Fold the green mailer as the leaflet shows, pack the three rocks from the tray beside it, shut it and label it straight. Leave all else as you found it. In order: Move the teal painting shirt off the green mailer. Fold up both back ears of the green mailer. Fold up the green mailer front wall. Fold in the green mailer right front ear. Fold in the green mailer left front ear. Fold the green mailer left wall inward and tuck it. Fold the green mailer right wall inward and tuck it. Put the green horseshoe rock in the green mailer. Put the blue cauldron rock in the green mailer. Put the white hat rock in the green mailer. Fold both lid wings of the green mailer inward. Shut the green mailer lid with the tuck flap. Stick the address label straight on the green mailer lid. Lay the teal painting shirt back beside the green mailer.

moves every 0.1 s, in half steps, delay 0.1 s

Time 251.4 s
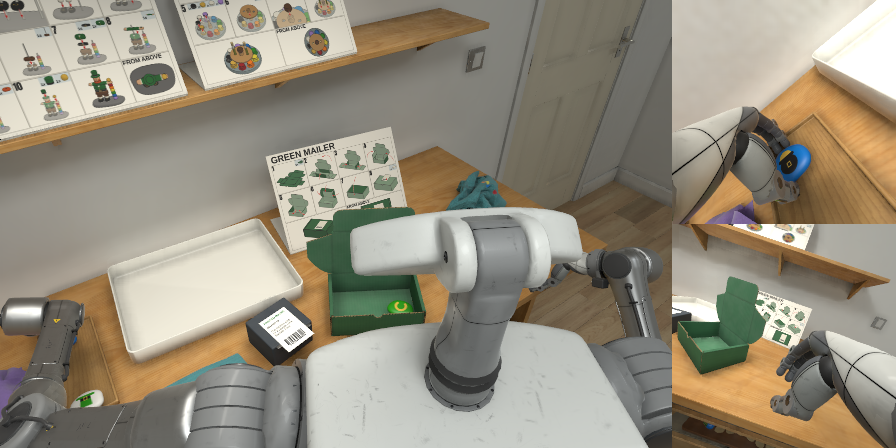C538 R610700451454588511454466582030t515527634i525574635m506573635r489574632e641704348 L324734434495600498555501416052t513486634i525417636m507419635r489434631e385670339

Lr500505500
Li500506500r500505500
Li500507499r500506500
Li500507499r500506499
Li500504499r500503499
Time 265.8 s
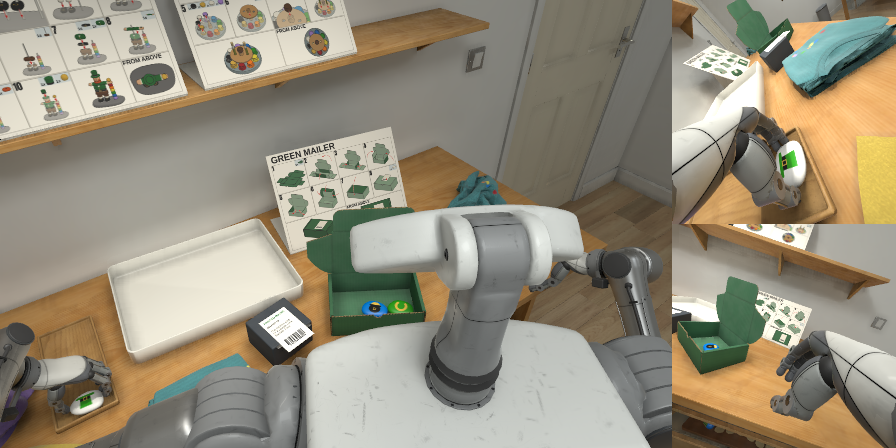C538 R610700451454588511454466582030t515527634i525574635m506573635r489574632e641704348 L358734394497600504422501438063t512492634i525412635m507414635r488416631e380658308

Lr500504500
Lt500498500i500501500m500501500r500500501
Lt500491500i499504500m500503500r500499500
Lt501484499i499508500m500505499
Lt501481499i499511500m500505499
Lt500483499i499511499m500506499
Lt501482499i499514499m500508499r500502500
Lt500483498
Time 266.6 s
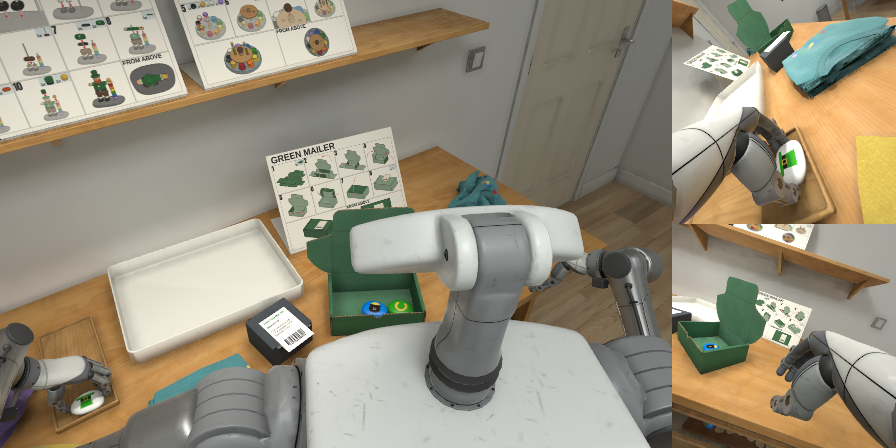C538 R610700451454588511454466582030t515527634i525574635m506573635r489574632e641704348 L358734394498600504422501438059t512489634i525412635m507414635r488419631e380658308

Lt500482498
Lt500482498
Lt500482498
Lt500482498
Lt500482498
Lt500482498i499513498
Lt500482498
L500500498t500482498
L500490498t500482498
L500470498t500482498
L502422498t500482498e483446485
L512384503500498500500t500481498
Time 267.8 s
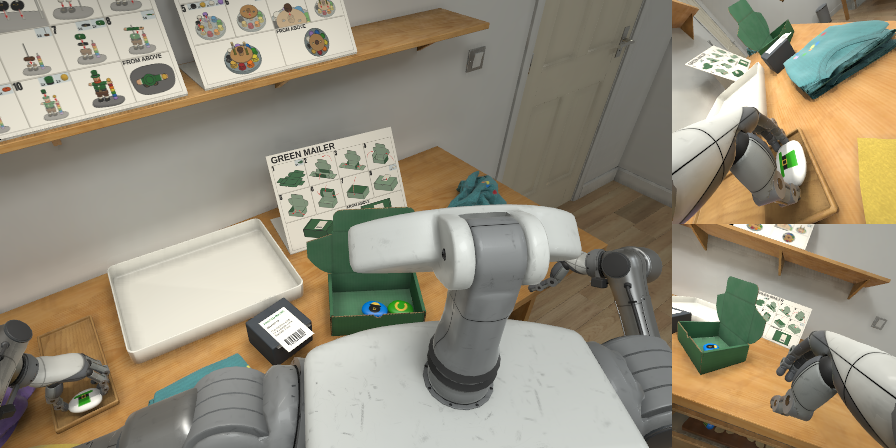C538 R610700451455588511454466582030t515527634i525574635m506573635r489574632e641704348 L358731394497600504422500438059t512489634i525413635m507415636r488421631e379657307

L546390524500492500500t500481498i499512499
L585422545500486498500t500481498
L610460561500484496500t500481498
L619484567502482496500t500481498e494484520
L625494570504480496500t500481498e496496526
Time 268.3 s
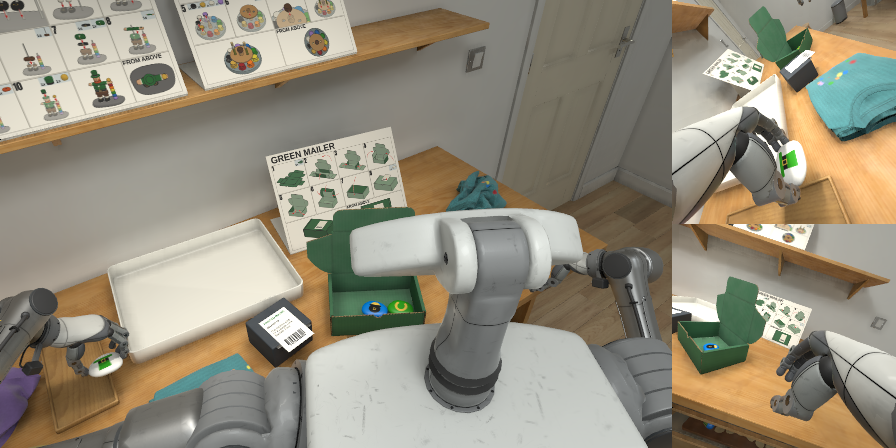C538 R610700451454588511454466582030t515527634i525574635m506573635r489574632e641704348 L375710404497600503428500430059t512489634i525414636m507415636r488421631e376643304

L627494570504480494500t500481498e497508536
L627494568504480494500t500481498e499522544
L625494568504480496500t499481498e504544552
L627494570504480496500t499481498e514574559
L627494572504480494500t499481498e525596570
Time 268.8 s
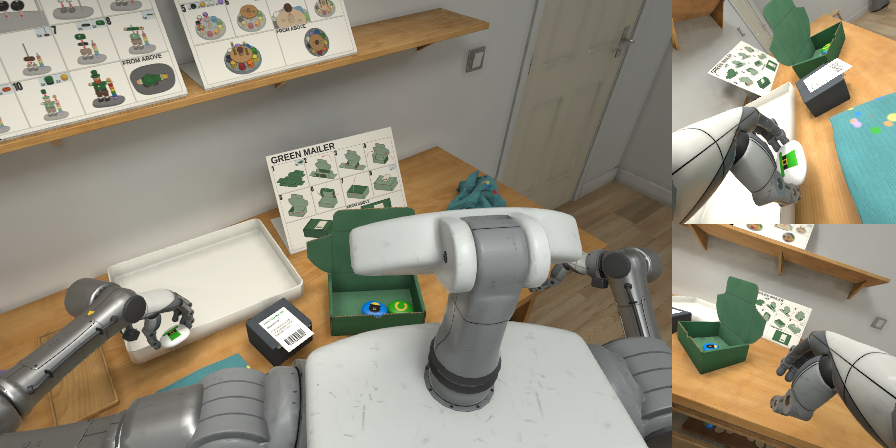C538 R610700451455588511454466582030t515527634i525574635m506573635r489574632e641704348 L407710423499600504442503418059t512489634i525414636m507415636r488421631e375645314

L627494572506480494500t499481498e538606579
L627494570506480496500t499481498e549608588
L627492570504480496500t499481498e561604597
L627494568504480496500t499481498
L629494566504482496500t499481498
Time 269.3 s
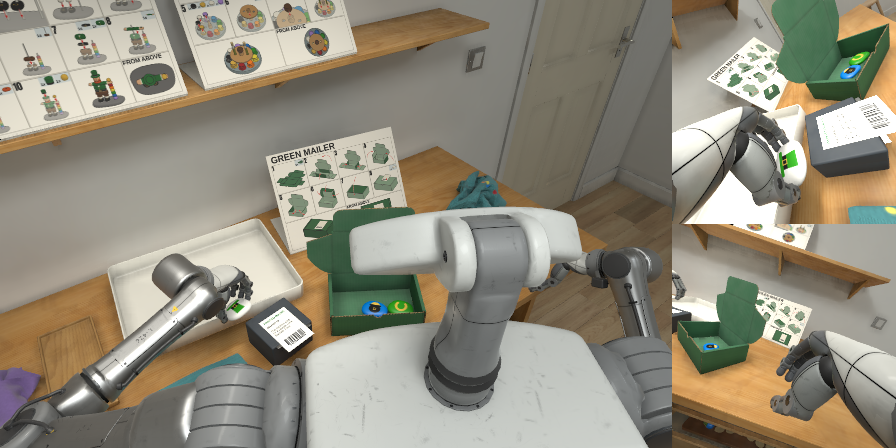C538 R610700451455588511454466582030t515527634i525574635m506573635r489574632e641704348 L440709441502600506458506409059t512489634i525414636m507415636r488421631e385671336

L632496558504484498500t499481498
L637496543504490500500t499481498
L642498527504496502500t499481498
L643500517504498504500t499481498
L643502515502500504500t499481498
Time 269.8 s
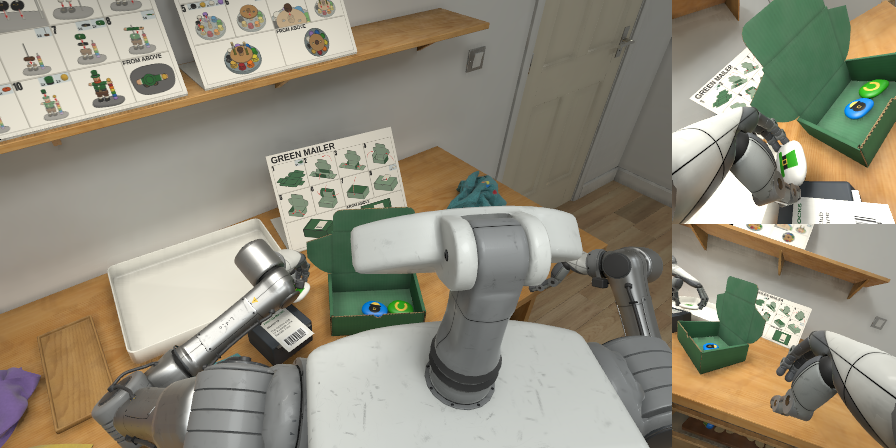C538 R610700451455588511454466582030t515527634i525574635m506573635r489574632e641704348 L475709454501600508467508406059t512489634i525414636m507415636r488421631e408689361

L635516516500500504500t499481498
L621536517498500506500t499481498
L577566518494500506500t499481498
L533590519490500505500t499481498
L503590510492500501500t499481498
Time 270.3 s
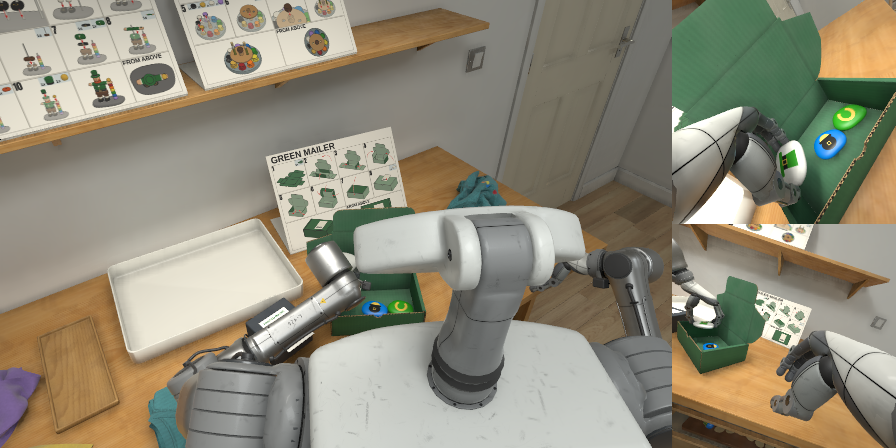C538 R610701451454588511454466582030t515527634i525574635m506573635r489574632e641704348 L503720459495600505468503405059t512489634i525414636m507415636r488421631e433696376

L496570504496500500500t499481498
L494540498t499481498
Lt499481498
Lt499481498
Lt499481498
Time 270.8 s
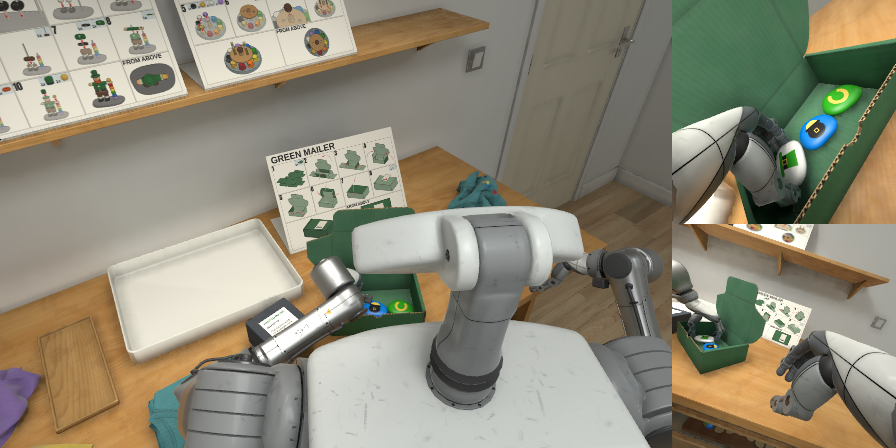C538 R610700451454588511454466582030t515527634i525574635m506573635r489574632e641704348 L504732460495600501468500405059t512489634i525414636m507415636r488421631e436700374

Lt499481498
Lt499481498
L496498498t499481498
L494500498t499481498
Lt499481498
Lt499481498
Lt499481498
Lt499481498
L498498500t499490499i499507499m500503499
L498502500t500499500i500501500m500501500
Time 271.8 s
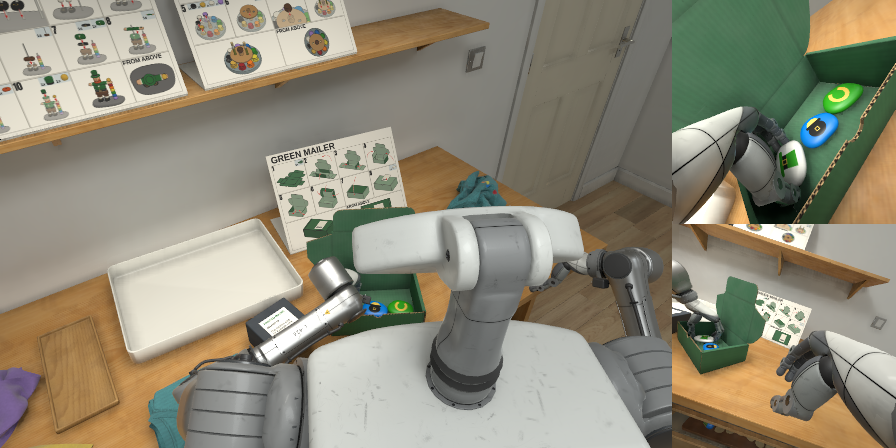C538 R610700451454588511454466582030t515527634i525574635m506573635r489574632e641704348 L503733460495600501468500405059t512489634i525414636m507415636r488421631e436700374

L498506498t500501500i500499500m500499500r500499500
L498508496
Lt500501500i500499500m500499500r500498500
L500496498i500499500m500498500r500498500
L500492498t499504500i500495500m500495500r500495500
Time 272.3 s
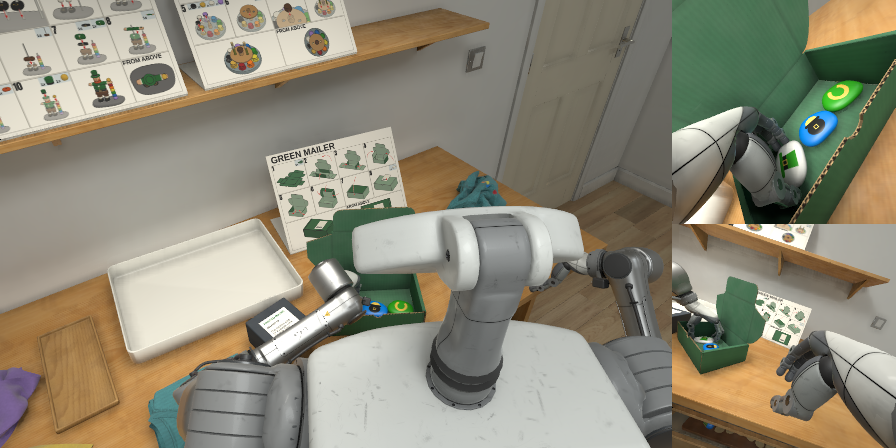C538 R610700451454588511454466582030t515527634i525574635m506573635r489574632e641704348 L503734460495600502468500405063t512492634i526412636m507414636r488420631e436700373

L498490500t499506500i500492500m500490500r500489500
L498486498t499504500r500486500
L498482498t500501500i499496500r500489500
L496456494500500498500t500498500r500493500e489484515
L497408488498500494500r500495500
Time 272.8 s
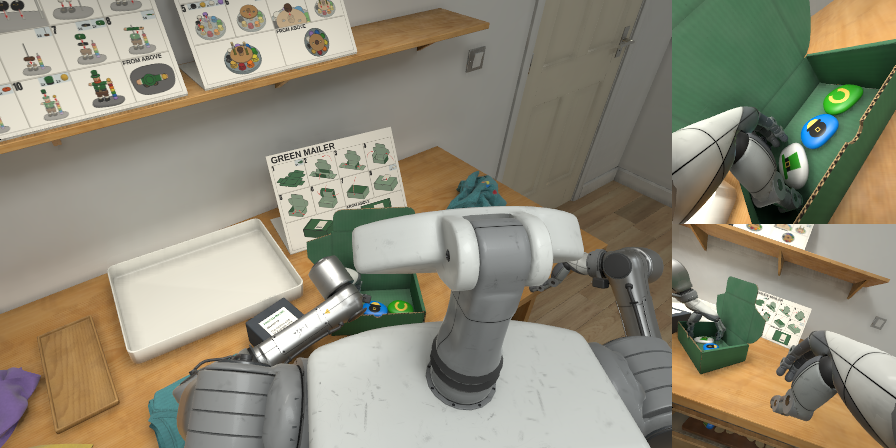C538 R610700451454588511454466582030t515527634i525574635m506573635r489574632e641704348 L503732460495600502468500405077t511497634i525404636m507404636r488406631e436699374

L490372475499500492500r500498500
L477362462503500492500r501500500
L462368451506500494500r500501500
L450374442508502495500r500501500
L454402446508502495500
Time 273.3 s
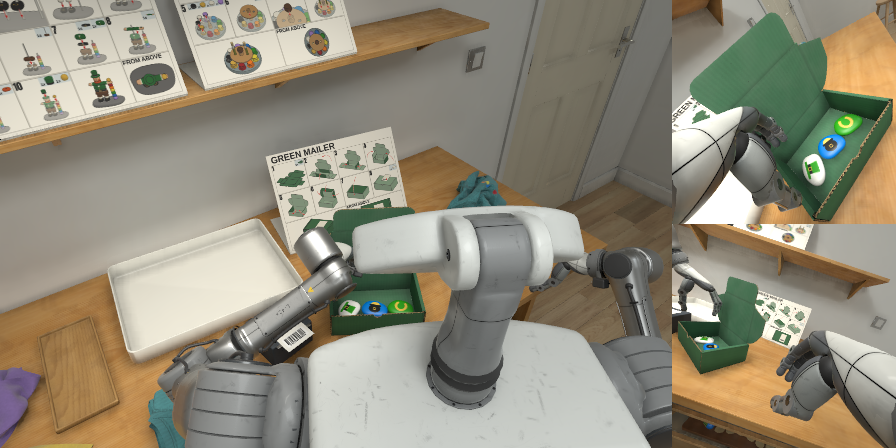C538 R610700451454588511454466582030t515527634i525574635m506573635r489574632e641704348 L499702453501600504468504405075t511495634i525403636m507403636r489402631e428693378

L472448470504500498500
hold
hold
L500500498
L504484500500498500500t500497500i500502500m500503500r500503500
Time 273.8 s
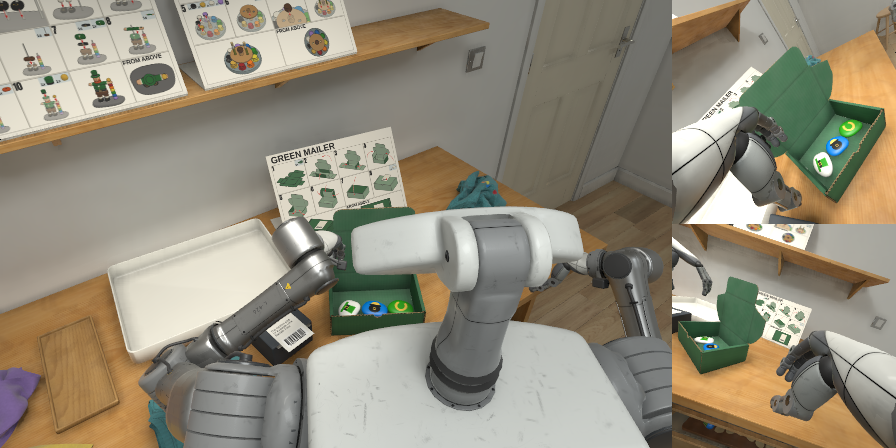C538 R610700451454588511454466582030t515527634i525574635m506573635r489574632e641704348 L493690446503600508467509406075t511495634i525403636m507403636r489402631e422690377

L517458511504494498500t501496500i500504500m500505500r500505500
L528436522506490498500t501496500i500504500r500505500
L534428527506488498500t501496500i500504500m500505500r500505500
L534426527508488499500t501496500i500504500m500505500r500505500
L532428527508488499500t501496500i500504500m500505500r500505500
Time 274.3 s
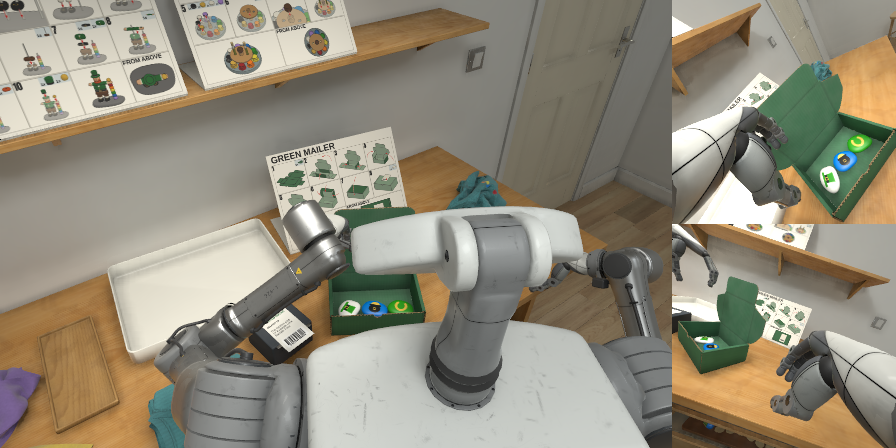C538 R610700451454588511454466582030t515527634i525574635m506573635r489574632e641704348 L498678451503599512474512404066t512491634i525408636m507409636r489408631e429685386

L532428525508488499500t501496500i500504500m500505500r500505500e540454557
L532428525508488499500t501496500i500505500m500506500r500505500
L532434532506488498500t501496500i500505500m500506500r500505500
L533444545504488498500t501496500i500505500m500506500r500505500
L532460557502490498500t501496500i500505500m500506500r500505500
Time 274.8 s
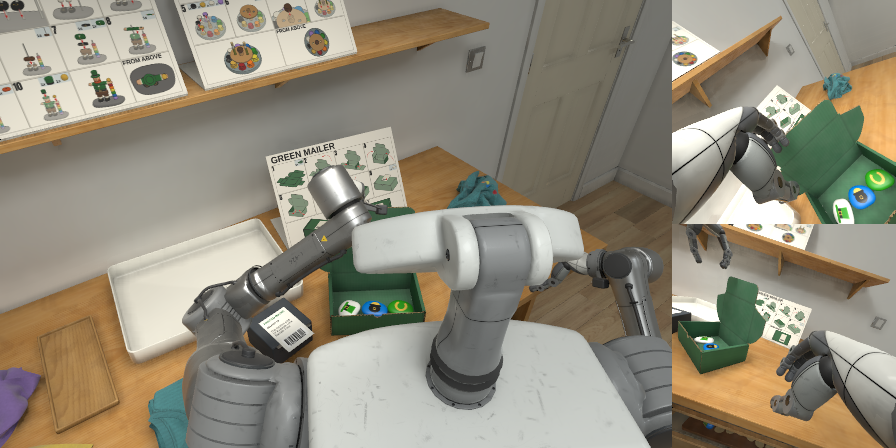C538 R610700451454588511454466582030t515527634i525574635m506573635r489574632e641704348 L506662458503598518483518403054t513485634i525414636m507417636r489415631e441674401

L531480567500490500500t501496501i500505500m500506500r500505500
L527498570500490500500t501496501i500506500m500506500r500505500
L523512566500490500500t501496500i500506500m500506500r500505500
L514522549500494500500t501494500i500506500m500506500r500505500
L506532525t501494500i500506500m500506500r500505500
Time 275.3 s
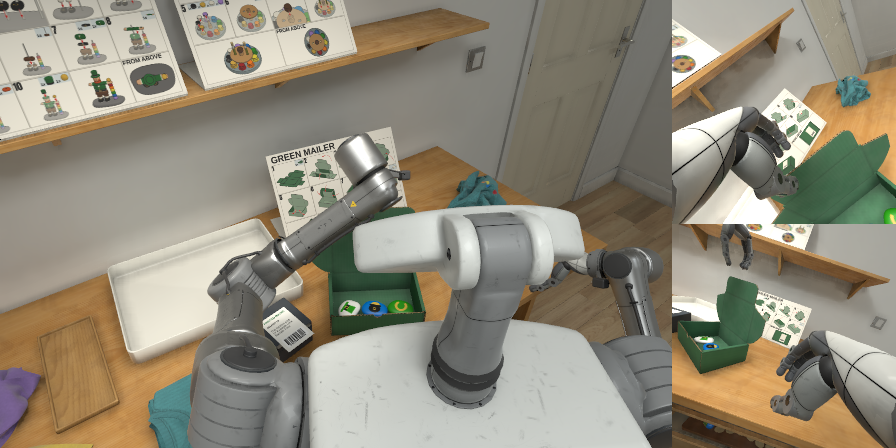C538 R610700451454588511454466582030t515527634i525574635m506573635r489574632e641704348 L515656476501599517494517402037t514478635i525423636m507427636r489424631e452665410

L500532504t501495500i500506500m500506500r500505500
L496518496t501494500i500506500m500506500r500505500
Lt501494500i500506500m500506500r500505500
Lt501495500i500506500m500506500r500505500
L498500498500498500500t501495500i500506500m500506500r500505500
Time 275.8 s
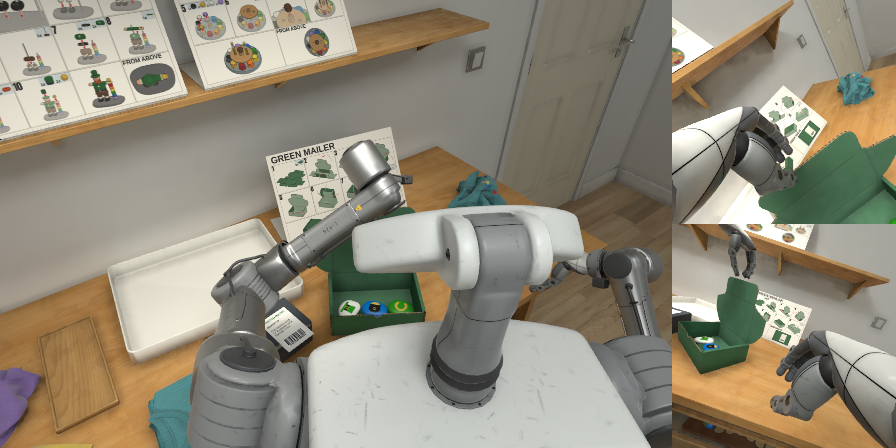C538 R610700451454588511454466582030t515527634i525574635m506573635r489574632e641704348 L516662480501598517495517402021t515470635i525432636m507436636r489431631e452667409

Lt501495500i500506500m500506500r500505500
L498498498t501495500i500506500m500505499r500505500
Lt501495500i500507499r500505500
L498500496t501495500r500505500
L496506496t501495500r500505500
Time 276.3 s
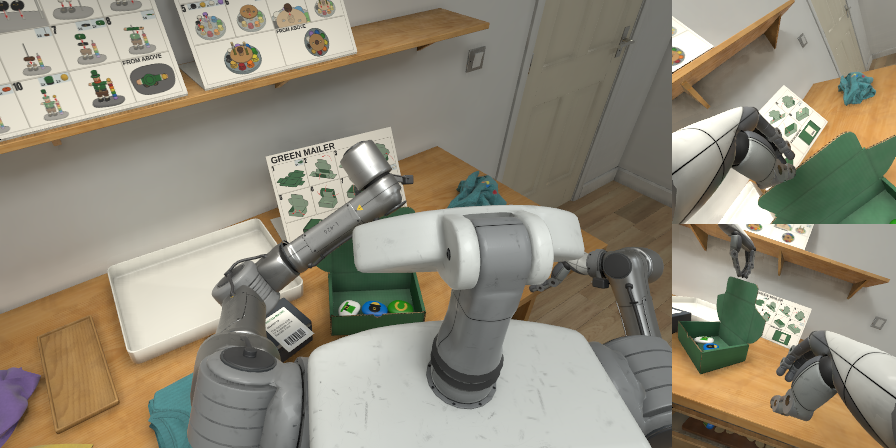C538 R610700451454588511454466582030t515527634i525574635m506573635r489574632e641704348 L516662480500599517496517402002t516462635i525442636m507445635r489440631e453667409

L496512494t501495500i500501500
L496516496t500498500i500499500
L497516488t501494498i499503499m500502499
L499510466t501489496i499507498m500504499
L500508450t501490497r500504500e491518487
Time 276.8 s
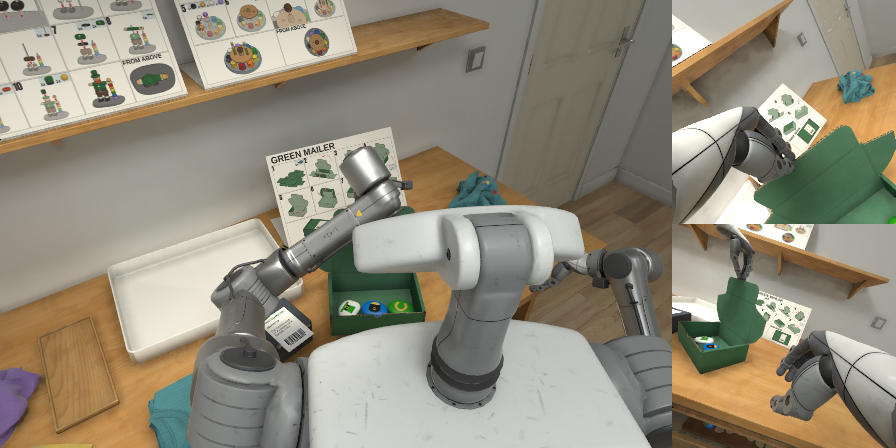C538 R610700451454588511454466582030t515527634i525574635m506573635r489574632e641704348 L516665479501598517496517402000t517456634i525444635m507445635r489445631e452669407

L500514452504500500500t500494498i499505498e487522485
L499522458508500501500t500494498m499502499e487528481
L499532462508500499500t500494498i499503499e488534475
L498536468506500498500
L497532484
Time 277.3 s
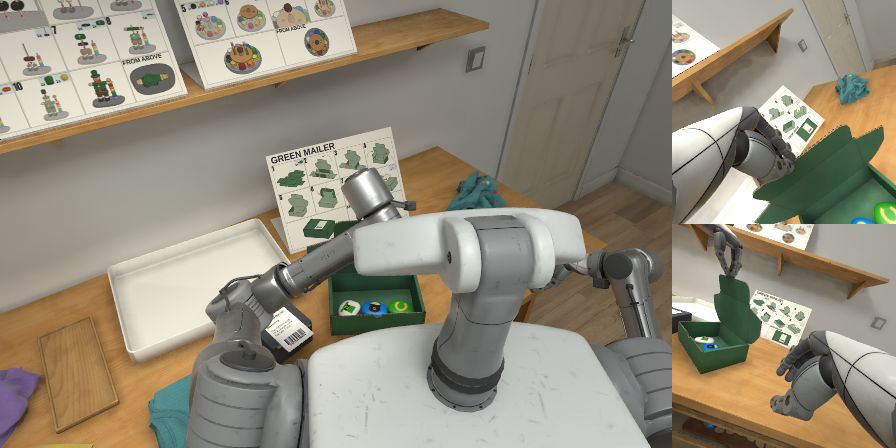C538 R610700451454588511454466582030t515527634i525574635m506573635r489574632e641704348 L517666467501597524496524403000t517457634i525445635m506446635r489449631e449675403

hold
hold
hold
hold
L498508494
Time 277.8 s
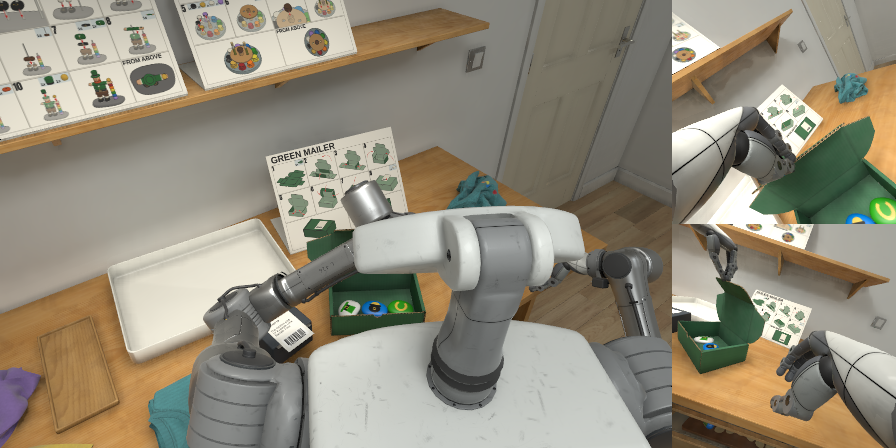C538 R610701451454588511454466582030t515527634i525574635m506573635r489574632e641704348 L517670466501597524496525403000t517457634i525446635m506446635r489449631e448678401

L499530482506498500500t501493498
L498558468514498501500t501493498
L498574472518500499500t501493498i499503499
L497576486518500499500t501493498
L498572502518500499500t501493498r500496500e473536456
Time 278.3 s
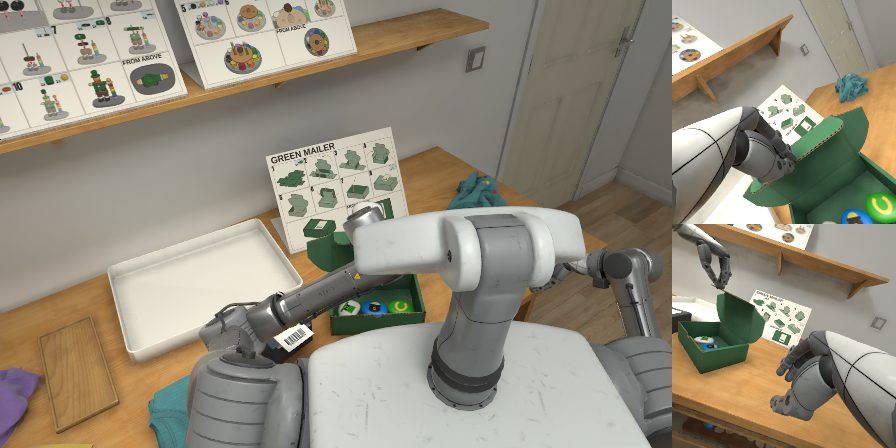C538 R610700451454588511454466582030t515527634i525574635m506573635r489574632e641704348 L517679461501595533496533406000t517456634i524447635m506446635r489449631e445686394

L497564514516500499500t501492497i499504498
L496552520514502499500t501491497i499505498
R494496504498502502500 L496542522514500499500t501490496
R463488533487510513500 L496534524512500499500t501489496i499506497m500502499
R435482561476518522500 L496526522510500499500t501488496i498507497
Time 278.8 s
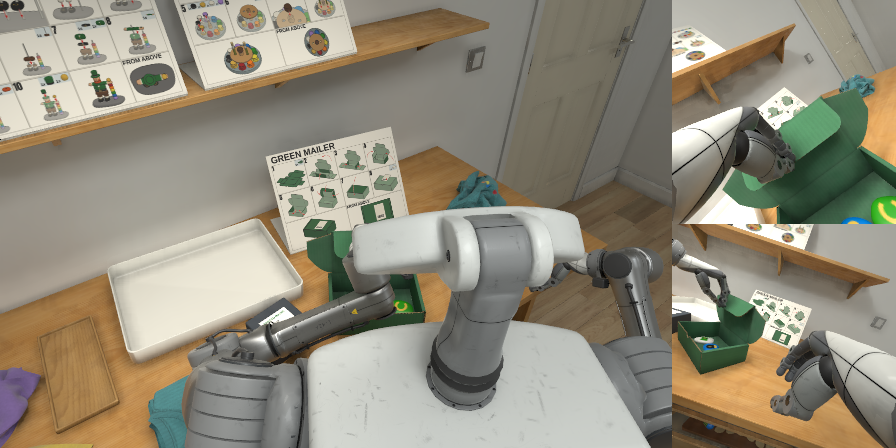C538 R610700451454588511455466582030t515527634i525574635m506573635r489574632e641704349 L517693465501589546496546411000t518455634i525446635m506447635r489445631e440693385

R446486550481516519500 L495514516506500498500t501487495i498508497
R477492518 L496506506t501486495m500503499
Lt501485494i498510496m500503498
Lt501494498i499505498m501500500
R498498498 Lt500499499i500502499m500499500
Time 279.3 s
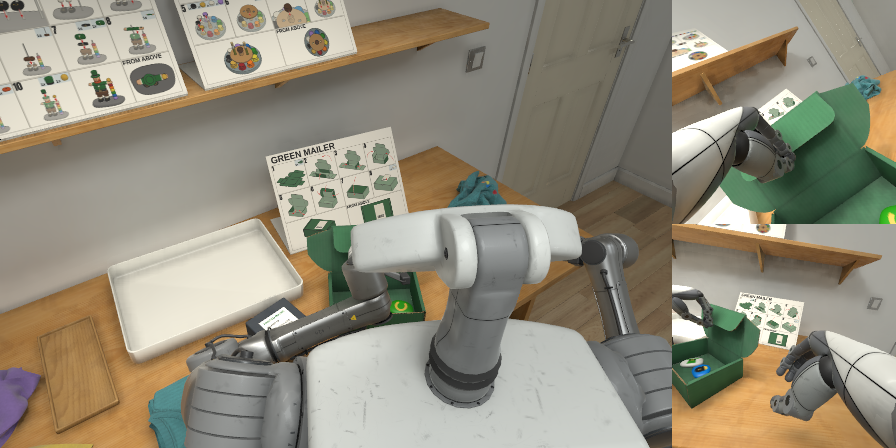C538 R601698460445583506466472590030t515527634i525574635m506573635r489574632e636705358 L517696469502587550497550413000t518454634i525445636m506448634r489445631e440694384

Lt500499499
R496498502 Lt500499499i500501499
R494498500
hold
Li499502500
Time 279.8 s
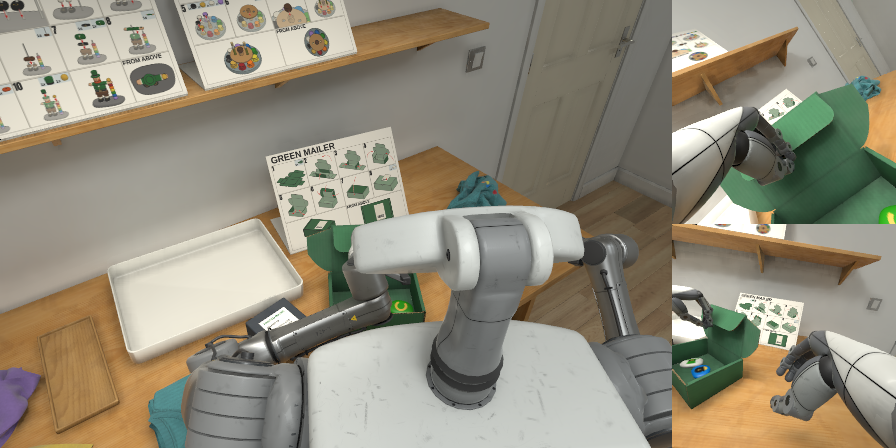C538 R600698460445583506466472590030t515527634i525574635m506573635r489574632e635705358 L517696469502587550497550413000t518456634i525445635m506448634r489445631e440694384

Lt500498499
hold
R485494511496504504500 L498492494498500500500i500501499m500498501r500499500
R455486541483514517500e460502551 L498476478490500501500t499504501i500494501m501491502r500493501
R425478568472524528500e434502577 L499458462484500501500t498512501i501486501m501487502r500485501
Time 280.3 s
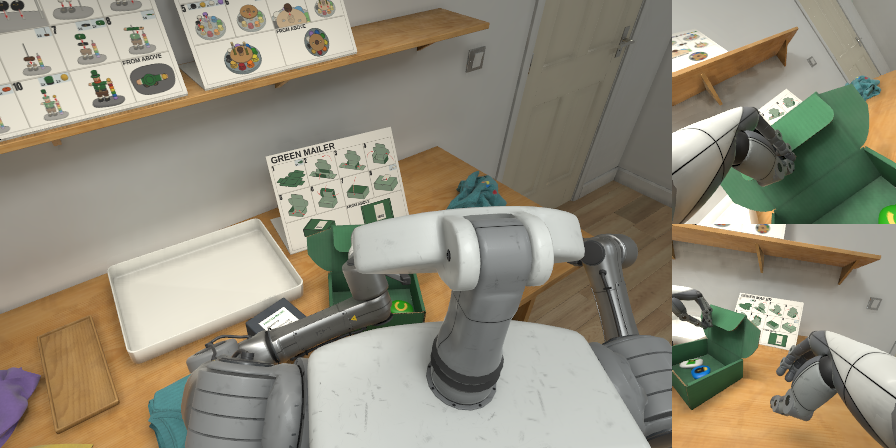C538 R599697461444583505468472590030t515527634i525574635m506573635r489574632e635705359 L517696468502587549497549413000t517456633i525445636m506448634r489445631e440694384

R410476581467528532500e423498584 L499442456482500501500t497516501i500484500m500484501r500482501
R406484575470526530500e420498574 L481440456479502490500i500485500m500487501r500484501
R399502557478520522500 L430460465476508470500i499493499m500488500r500491499
R407514535487514515500 L384484473474512452500m500494500r500496498e386510421
R441510514 L361498481474512442500m500498500e370506396
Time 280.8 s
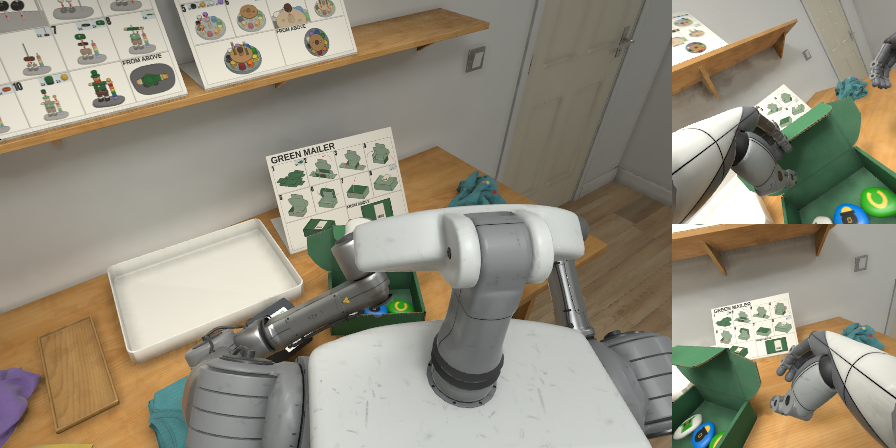C538 R577694479425566499492492599030t515527634i525574635m506573635r489574632e616705377 L512685458511594534498534406029t515472634i525426636m507428635r489425632e437692384

L362504492475508438500r500500499
R500498498500502500500 L367512506475506438500r500502501
L374518525476502440500
L378528545478500442500
L401536565484498453500
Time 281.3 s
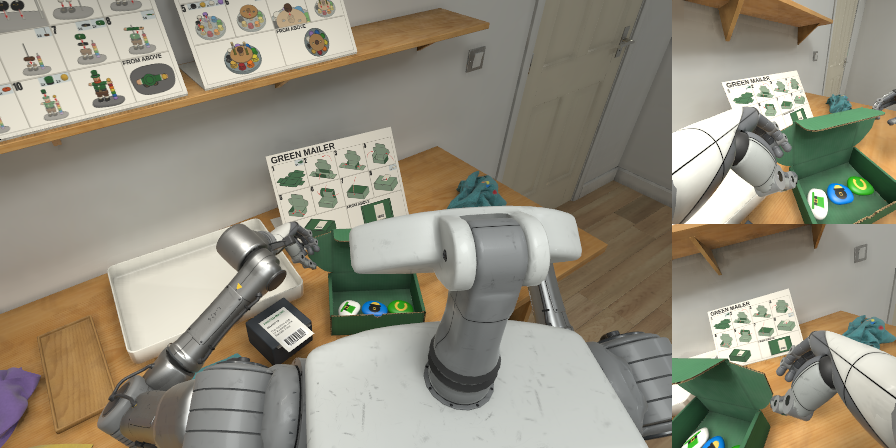C538 R569695481423564500495495600030t515527634i525574635m506573635r489574632e611706378 L479687457560579510502511401030t515473634i524426635m507426635r489425631e408690359

L447542590496498474500
R502500498 L489538591505498490500
L508522555
L507506515
hold
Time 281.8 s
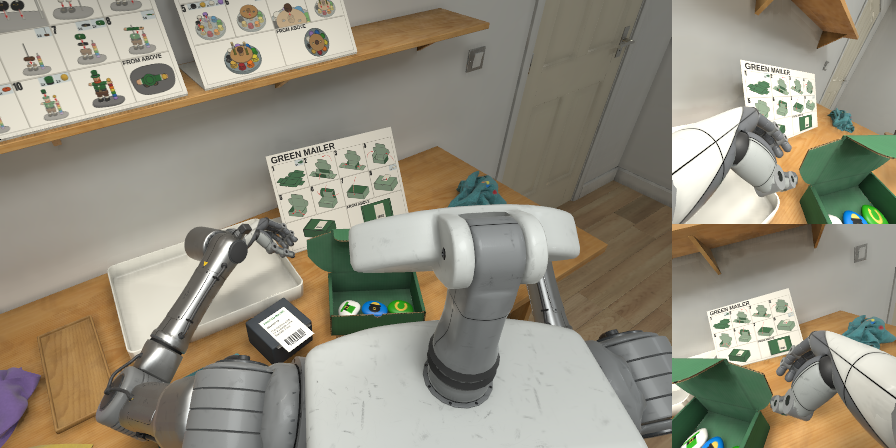C538 R569696482423564500495495600030t515527634i525574635m506573635r489574632e611707378 L467695476577563506504505400030t515473634i524426635m507426635r489425631e409688364

L500498496
hold
hold
R504498498 L504500500
R506498496 L506500500
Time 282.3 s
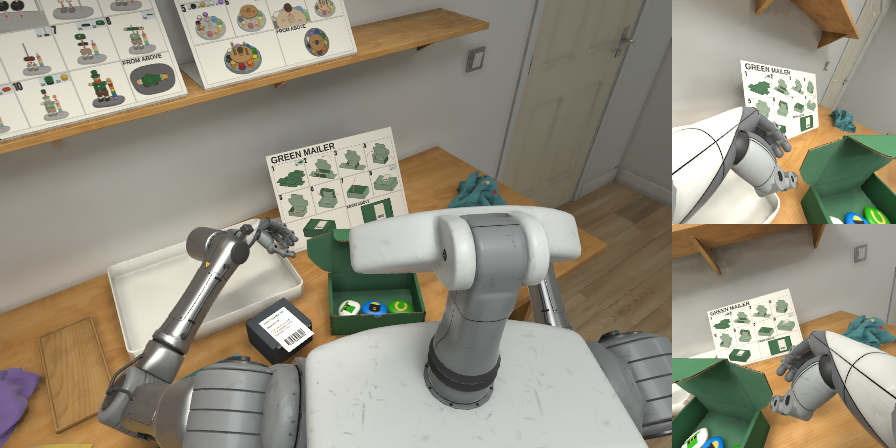C538 R569695481423564500495495600030t515527634i525574635m506573635r489574632e611707378 L467695476577564507505505400030t515473634i524426635m507426635r489425631e409688364

hold
hold
hold
Le494490506
Le471468506
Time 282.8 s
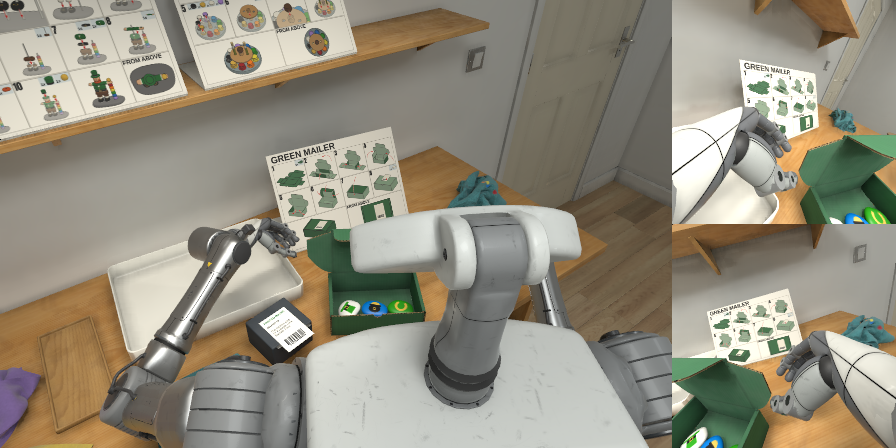C538 R570695481423564500495495600030t515527634i525574635m506573635r489574632e611707378 L468696477577564507505505400030t515473634i524426635m507426635r489425631e410689364

Le453446506
L500496498e449434508
Le453432510
Le461438511
hold
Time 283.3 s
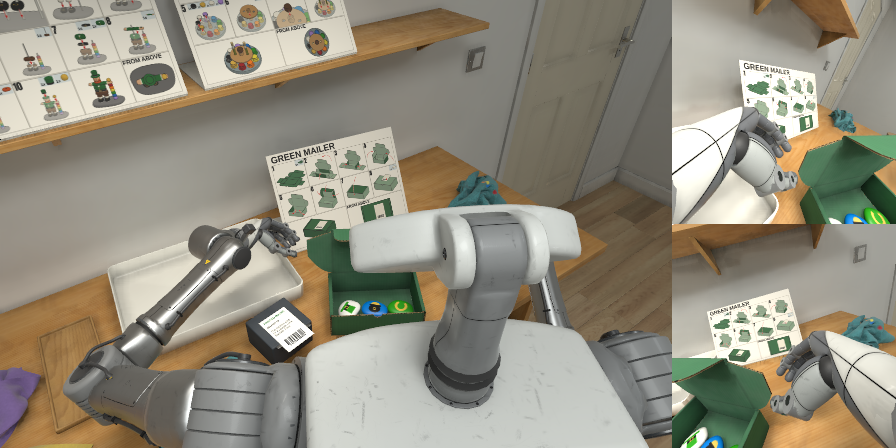C538 R570695481423564500495495600030t515527634i525574635m506573635r489574632e611706378 L468695477577564507505505400030t515473634i524426635m507426635r489425631e399676365

hold
hold
Re530490500
Re573476496
R502498498e599462495
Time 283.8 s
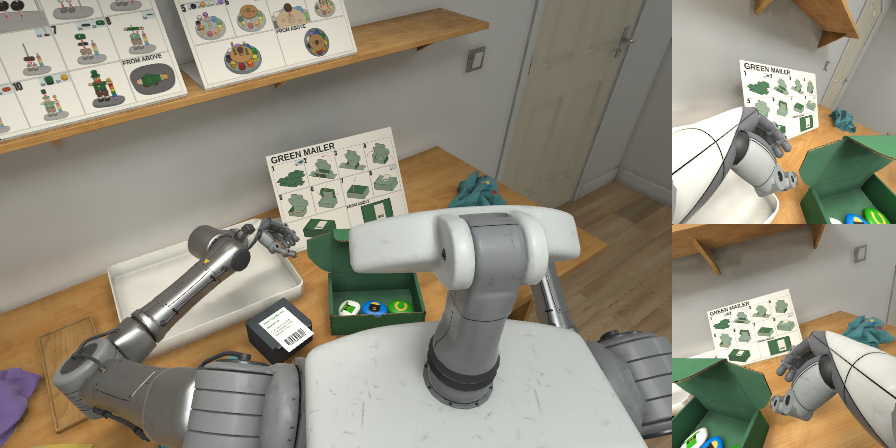C538 R570695481424564500495495600030t515527634i525574635m506573635r489574632e614706377 L468695477577564507505505400030t515473634i524426635m507426635r489425631e396671365

Re602452498
Re598446499
Re590438503
Re584430506
Re577424512
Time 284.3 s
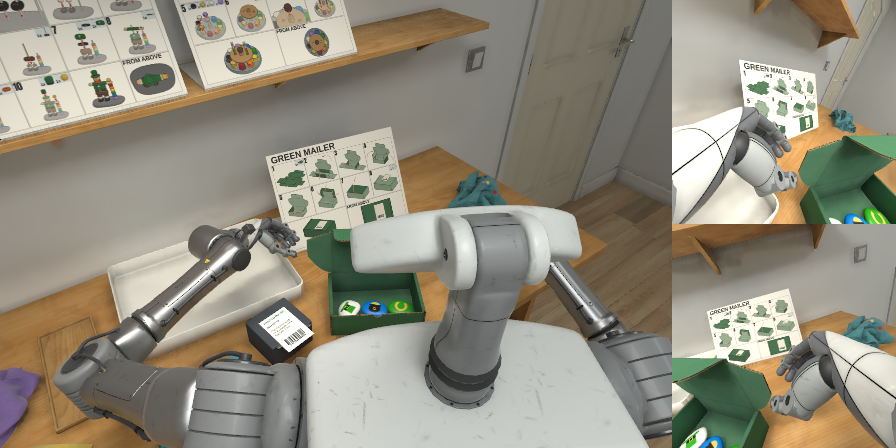C538 R570695481424565500495495600030t515527634i525574635m506573635r489574632e639694377 L468695477577564507505505400030t515473634i524426635m507426635r489425631e396671365

Re569420515
Re559420517
Re539438515
R502500496
hold
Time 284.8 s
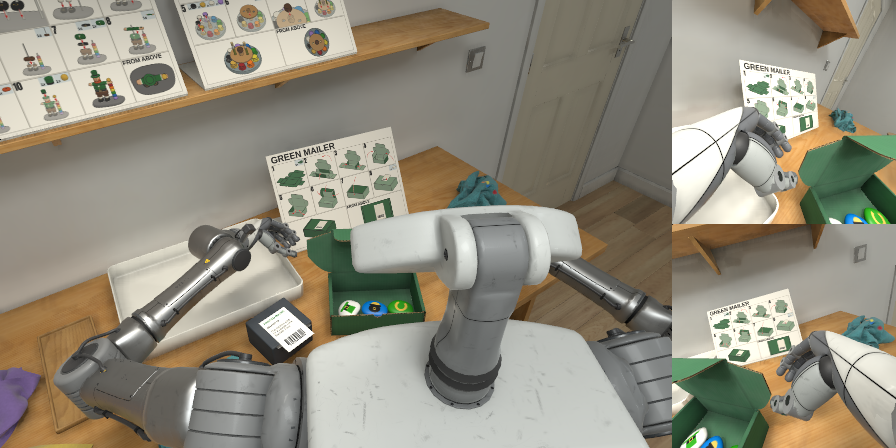C538 R570695481424564500495495600030t515527634i525574635m506573635r489574632e655675379 L468695477577564507505505400030t515473634i524426635m507426635r489425631e396671365

hold
hold
R481498507488500499500 L518498505488500501500
R463498513478500498500 L535498513478498500500
R459498513484500499500 L541498513482500501500
R466498503494500500500 L536500505
